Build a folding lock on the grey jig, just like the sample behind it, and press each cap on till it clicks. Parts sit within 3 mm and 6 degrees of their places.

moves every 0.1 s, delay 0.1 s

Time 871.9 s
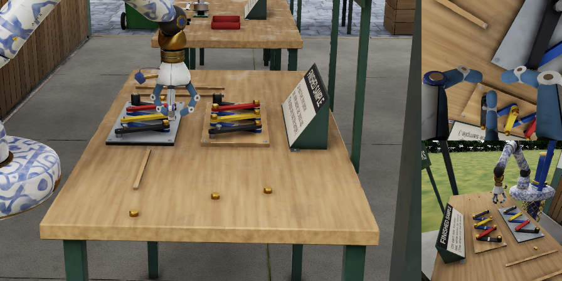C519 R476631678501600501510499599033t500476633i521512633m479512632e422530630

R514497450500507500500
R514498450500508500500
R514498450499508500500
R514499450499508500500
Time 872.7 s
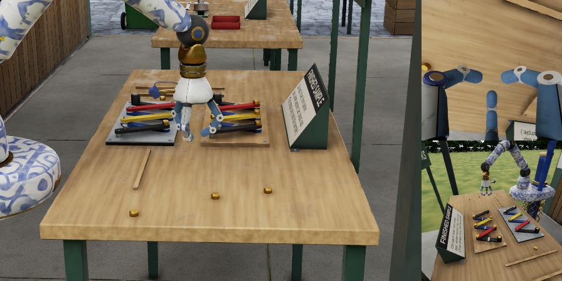C519 R490631635501600501532499595033t500476633i521512633m479512632e423528613

R514505451500507500500
R513506451500507500500
R513508454499506500500
R512509460499505499500
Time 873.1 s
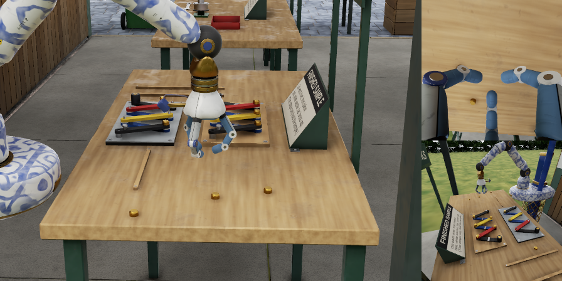C519 R496633617500600501541499591033t500476633i521512633m479512632e425531606

R509511466500504499500
R507512472500504500500
R506512480499503500500
R503511488
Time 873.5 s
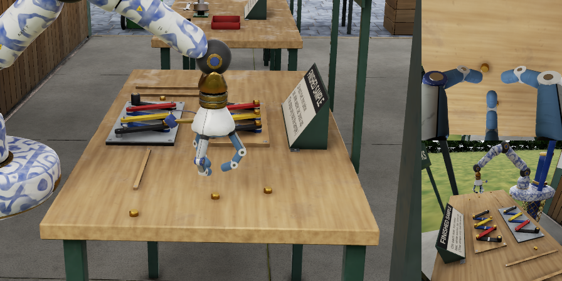C519 R501639602500600500547499588033t500476633i521512633m479512632e430536599

R501509495500501499500
R500505498
hold
hold
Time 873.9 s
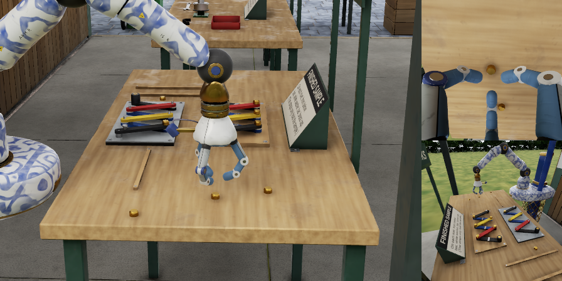C519 R501641601501600500548499588033t500476633i521512633m479512632e431537599

R501507500
R501515500
R501518500499500501500
R500518500
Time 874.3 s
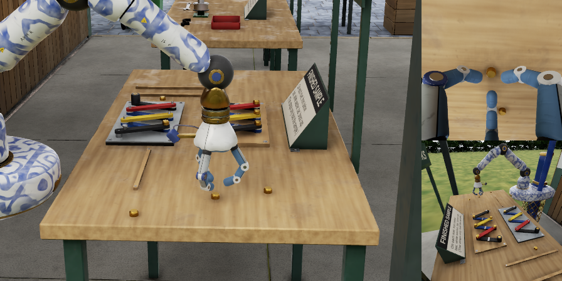C519 R502646601501600500548500588033t500476633i521512633m479512632e433540599

R500515500
R499510500
R500505500
hold
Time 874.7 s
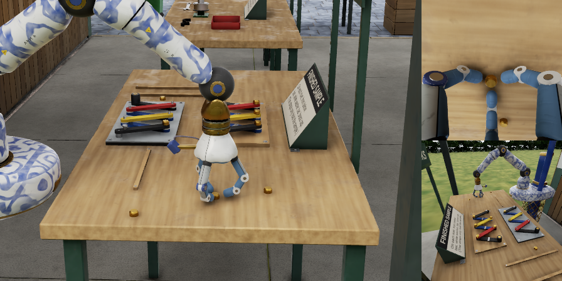C519 R502651601500600500548500588033t500476633i521512633m479512632e435542599

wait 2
Rt500506500i496497500m504498500
hold
Ri496497500m504498500
Rt500504500i495498500m504498500
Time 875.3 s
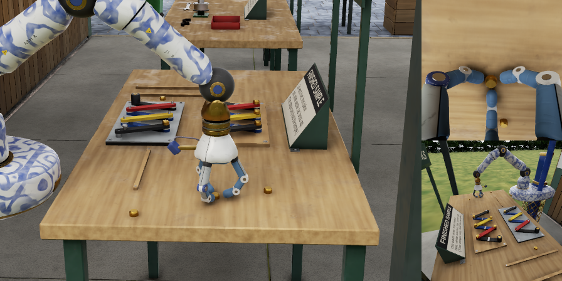C519 R502651601501600499548500588025t500481633i518510633m482511632e435542599

Rt500503500i495498500m504498500
Rt500504500i495498500m504497500
Rt500504500i496497500m504497501
Rt500500499i500499499m504497500
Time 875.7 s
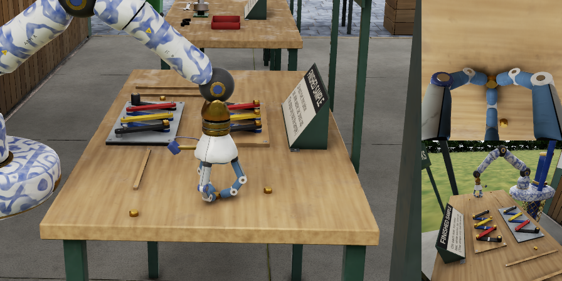C519 R502651601501600499548500588017t500484633i514508633m485509632e435542599

Rt500504497i494496496m506497496
Rt500512491i483490486m516491486
Rt500516488i479488482m519489482
Rt500514490i481490484m517490485
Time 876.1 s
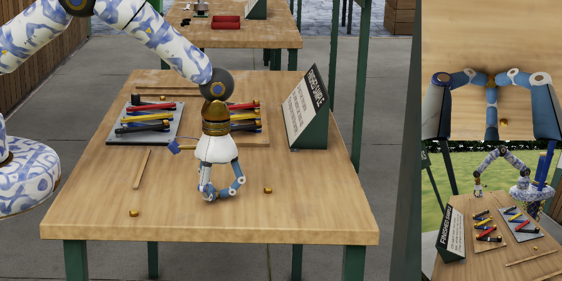C519 R502651601501600499548500588013t500485632i512507632m488507632e435542599

Rt500515489i481489483m518490484
Ri480489483
Ri480488482m519489483
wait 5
R499492501
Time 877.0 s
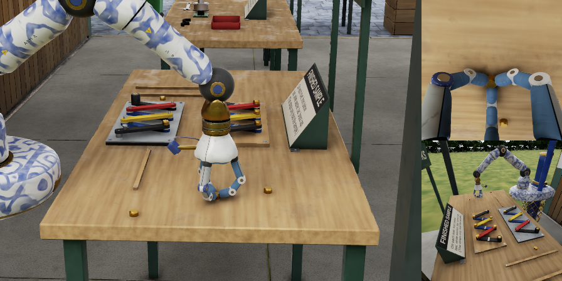C519 R502651601500600499548500588013t500485632i512507632m487507632e435542599

R498484503
R494480512
R489480523
R484482533
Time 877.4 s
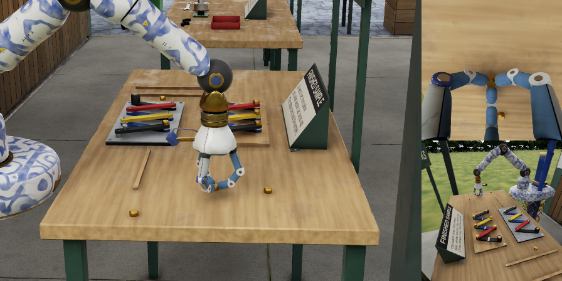C519 R500645604501600500548500588013t500485632i512507632m487507632e431537601

R480485540
R478488544
R477490546501500500500t500517487i478487479m521488480
R477492547t500518485i477486477m523487477
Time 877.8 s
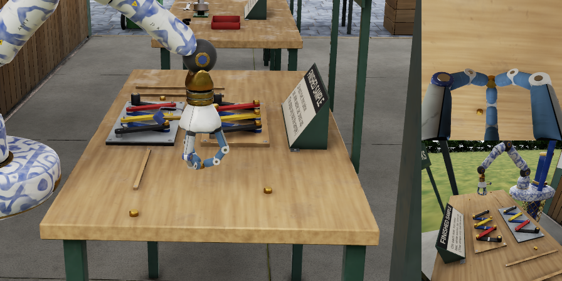C519 R492639619501600499548500588013t500485632i512507632m487507632e425531608

R477493547
R477494547t500519485i476485476m524487476
R477494546
R477495546
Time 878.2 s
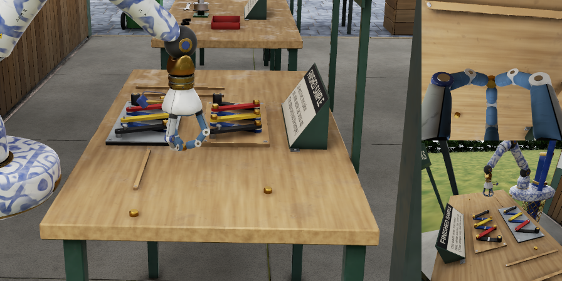C519 R481636639501600500548499588013t500485632i512507632m487507632e419525616

R477496547t500520484i475485474m525486475
R477496547
R477497546
R477498546m525486474
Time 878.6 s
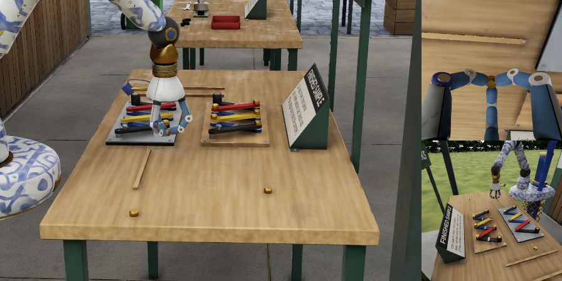C519 R469634662501600500548499588013t500485632i512507632m487507632e414523626

R477498547
R477499547
R478500547
R478500547
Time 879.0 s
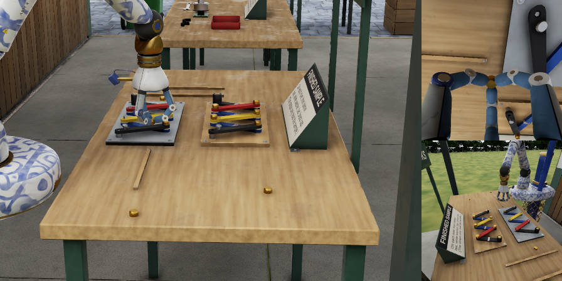C519 R458634682501600500548499588013t500485632i512507632m487507632e411524635

R477501547
R477502546
R479503544
R481504539
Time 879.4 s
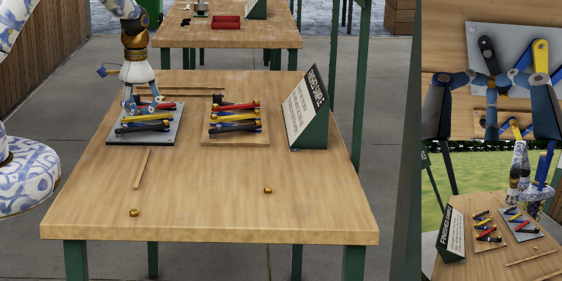C519 R447634701501600500548500588013t500485632i512507632m487507632e410528646

R483504534
R486505528
R489507522
R493507514
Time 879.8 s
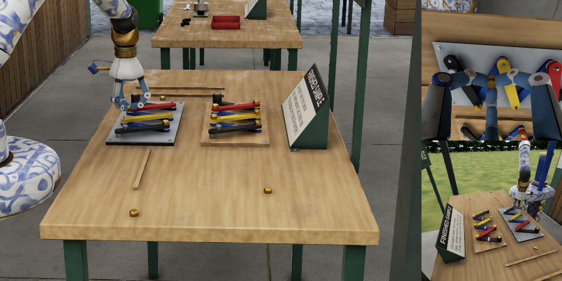C519 R440636714500600500548499588013t500485632i512507632m487507632e409531652

R496507508
hold
hold
R500500500
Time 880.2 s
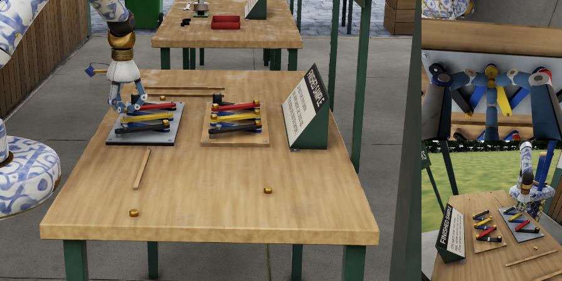C519 R438639718500600501548499588013t500485633i512507632m488507632e410533655

Rt500517486i479486479m521488479
Rt500515489i482488484m519489483
R500502499
R499505499
R499505500
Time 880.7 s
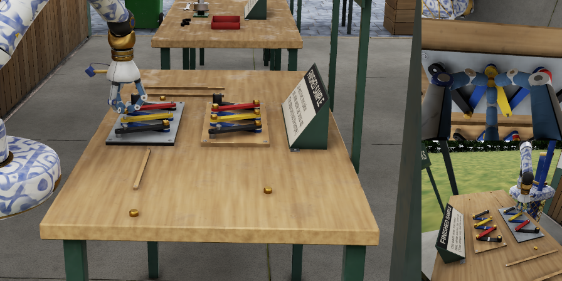C519 R438640718500600501548499588013t500485633i512507632m488507632e410534655

R500503500
R500503500
R500504500
R500505500
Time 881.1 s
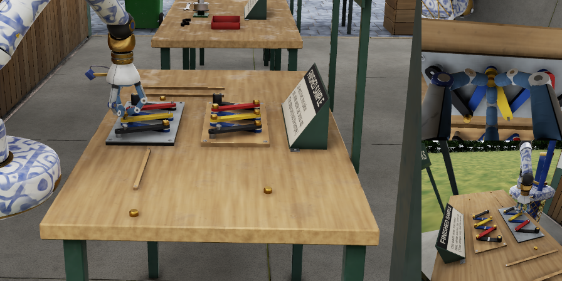C519 R438641718500600501548499588013t500485633i512507632m488507632e410534656

R500505500
hold
Rt500517487i479487481m521488480
Rt500519484i477486477m523487476
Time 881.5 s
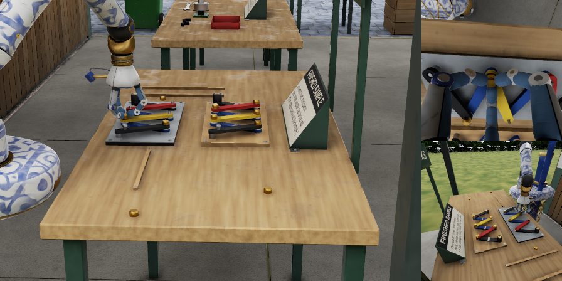C519 R438642718500600501548499588013t500485633i512507632m488507632e410535656

Rt500521482i475484474m525485473
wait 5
R500504500
R500506500
R500508499
R500510500
R500512500500500500500i474485473m525485475
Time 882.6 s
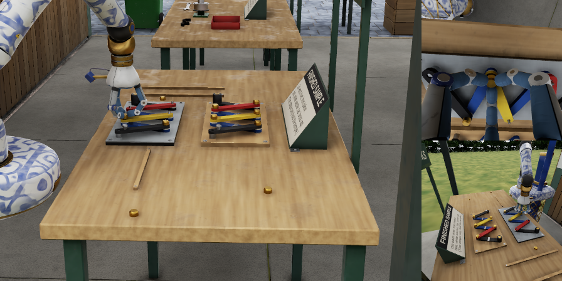C519 R438643718501600501548499588013t500485632i512507632m488508631e410535657

R500513500
hold
hold
R500508499
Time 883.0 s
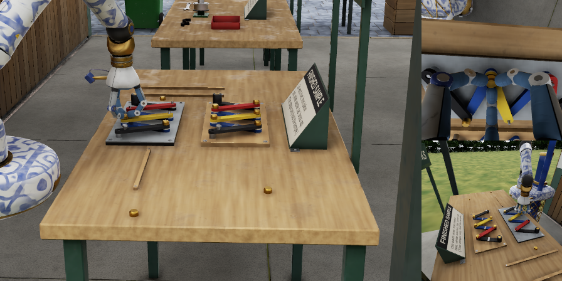C519 R438643718501600502548498588013t500485632i512507632m487507631e410535657

R500504499
R500500500
R500497500
R500496500
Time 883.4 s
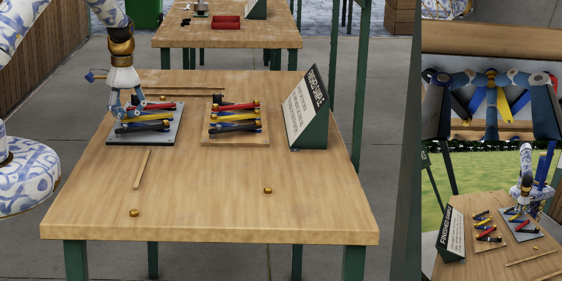C519 R438643718500600501548499588013t500485632i512507632m488507632e410535656

R500495500
hold
hold
hold
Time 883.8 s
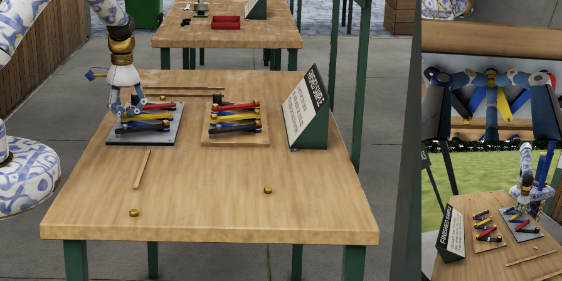C519 R438642718500600501548499588013t500485632i512507632m487507632e410534656

R500502500t500511492i485491488m515492488
R500504499t500500499i499500500m501500500
R500503499t500499500i501500500m499500500
Rt500498500i501501500m498501500
